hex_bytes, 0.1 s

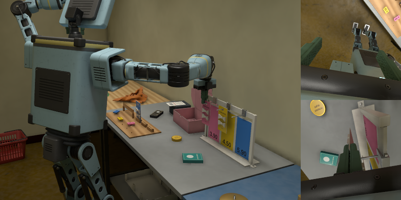R 282 514 1700, 0 100 -1, 90 0 43, 1. L -456 189 2078, 0 100 0, 84 0 -54, 110. Base. Camera 747, 0 28 96, 100 0 0

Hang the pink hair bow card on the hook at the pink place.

8058507FB800800800FFF800800800800800800000800800800
